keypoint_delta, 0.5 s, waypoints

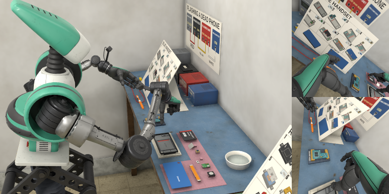R 66 764 1447, -4 100 5, 51 -2 86, 50, tips 15 2 124, 15 91 125, 7 43 75, -10 40 66, -22 39 60. L -101 700 1700, 52 42 -74, -69 -30 -66, 96, tips 15 12 123, 21 -106 124, 4 -106 125, -13 -107 122, -28 -104 102. Base. Camera 842, -2 42 91, 100 4 0

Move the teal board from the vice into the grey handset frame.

R478520543529500499479500489t500510487i500490486m500500500r500500500l500500500 L499500499501501500501500501t500500500m500500500 B500500499
